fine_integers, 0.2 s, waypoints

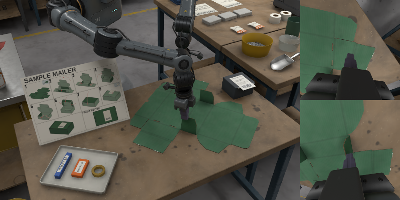R 626 -181 85, 5 8 -100, 7 -99 -8, 0. L 459 115 69, 3 -2 -100, -7 100 -2, 0. Base. Camera 1081 -1152 1002, -43 66 -61, 85 53 -2
62557,-18092,8517,-30605,-1048,-776,0,45946,11478,6881,-1171,31136,-330,0,0,0,0

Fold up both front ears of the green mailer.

59309,-21220,9504,-30838,-1069,-744,0,41569,12783,5562,-1182,31317,-170,0,-1,9,5
